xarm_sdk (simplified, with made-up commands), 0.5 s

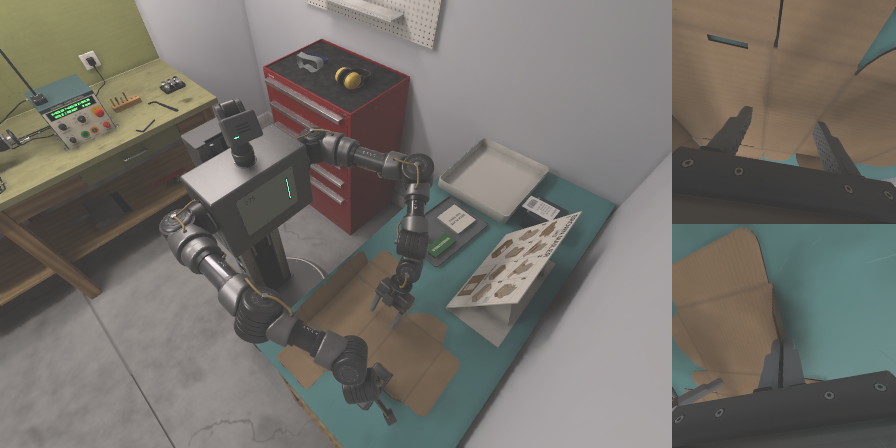R 721 -123 50, 6 35 -93, 4 -94 -35, 2. L 589 50 32, 0 -49 -87, 100 0 0, 75. Base. Camera 823 -353 1098, -45 42 -79, 71 70 -3
right.set_servo_cartesian([721.0, -122.9, 50.0, -159.5, -4.1, 0.6])
right.set_gripper_position(16)
left.set_servo_cartesian([589.3, 50.4, 32.3, -180.0, 29.1, 90.1])
left.set_gripper_position(577)
base.move(0.0, 0.0, 0.0)

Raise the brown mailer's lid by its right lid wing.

right.set_servo_cartesian([720.8, -122.7, 48.9, -160.0, -4.3, 0.7])
right.set_gripper_position(0)
left.set_servo_cartesian([535.4, 137.2, 28.7, -180.3, 44.0, 90.6])
left.set_gripper_position(234)
